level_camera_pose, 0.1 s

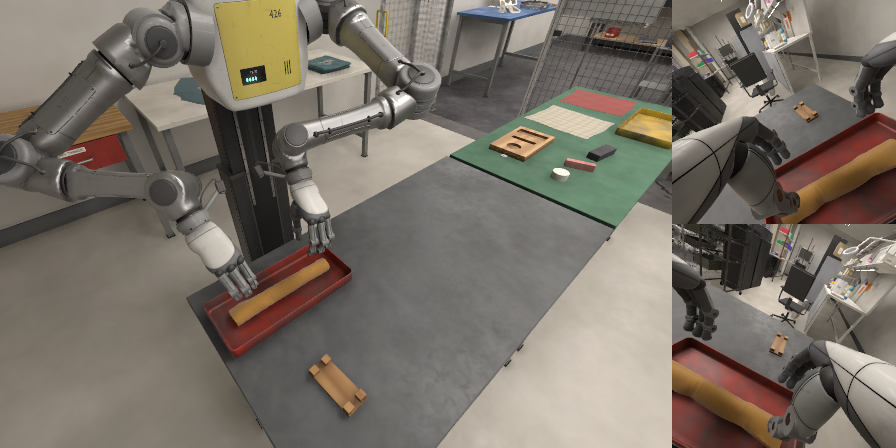R -215 555 466, 14 98 10, 63 -1 -78, 48, tips 13 18 134, 25 83 135, 6 83 135, -12 84 131. L -83 553 574, -12 99 -12, -63 1 77, 48, tips 13 -19 134, 25 -83 135, 6 -83 136, -12 -83 131. Base. Camera 686, -1 65 76, 100 2 0
R446639367514598510563499422048t500500500i500500500m500500500r500500500 L479638394488599488437501577048t500500500i500500500m500500500r500500500 B500500500

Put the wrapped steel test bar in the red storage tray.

R445634365514598510563499422048t500499500 L481634395488599488437501577048t500501500
